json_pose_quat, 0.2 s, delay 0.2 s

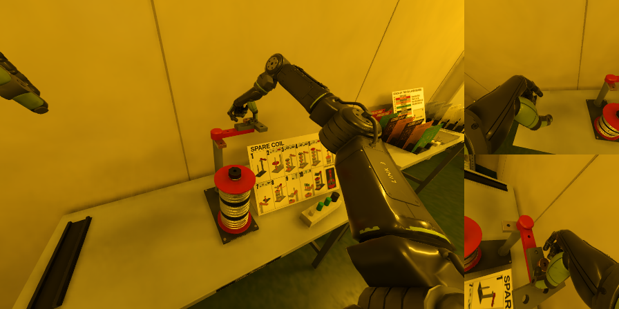R 620 -309 348, 1 0 -100, 64 76 1, 25, tips 18 18 108, 17 73 107, 6 44 74, -10 40 66, -22 40 59. L 359 98 550, 22 -30 -93, -90 -42 -8, 29, tips 15 -16 125, 15 -77 125, 6 -43 74, -10 -41 66, -21 -39 60. Base. Head -23 34. Camera 101 -40 588, 76 -33 -56, -40 -92 0
{"right": {"position": [0.620, -0.309, 0.348], "rotation": [0.002, 0.343, 0.939, 0.003], "gripper": 0.025, "thumb": [0.018, 0.018, 0.108], "index": [0.017, 0.073, 0.107], "middle": [0.006, 0.044, 0.074], "ring": [-0.010, 0.040, 0.066], "little": [-0.022, 0.040, 0.059]}, "left": {"position": [0.359, 0.098, 0.550], "rotation": [0.067, 0.824, -0.533, 0.179], "gripper": 0.029, "thumb": [0.015, -0.016, 0.125], "index": [0.015, -0.077, 0.125], "middle": [0.006, -0.043, 0.074], "ring": [-0.010, -0.041, 0.066], "little": [-0.021, -0.039, 0.060]}, "base": [0.000, 0.000, 0.000], "head": [-0.409, 0.588]}

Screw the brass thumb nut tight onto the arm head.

{"right": {"position": [0.633, -0.282, 0.348], "rotation": [0.003, 0.343, 0.939, 0.001], "gripper": 0.020, "thumb": [0.017, 0.023, 0.106], "ring": [-0.010, 0.040, 0.065]}, "left": {"position": [0.360, 0.102, 0.549], "rotation": [0.068, 0.824, -0.533, 0.179], "little": [-0.021, -0.039, 0.059]}, "base": [0.000, 0.000, 0.002]}
